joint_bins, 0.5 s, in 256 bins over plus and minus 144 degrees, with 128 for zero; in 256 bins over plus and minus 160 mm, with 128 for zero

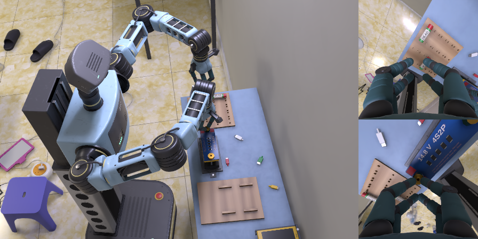R joints 105 -7 -103 75 -67 78 29, 404 129 111, -6 5 -100, -65 -76 0, 6, tips 19 -11 131, 19 12 131, -19 5 129, -19 -6 129. L joints 109 81 -98 122 -81 97 -4, 385 324 151, 0 -1 -100, 70 -71 1, 17, tips 19 17 131, 19 -17 131, -19 -17 130, -19 17 131. Torso joints 620. Base. Camera 531 -814 1411, -14 59 -80, 99 11 -9

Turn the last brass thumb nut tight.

133 126 122 128 131 122 182 0 128 128 128 128 128 128 128 128 128 128 128 128 128 128 128 128 128 128 128 40 128 128 128 128 128 128 128 128 128 128 128 128 128 128 128 128
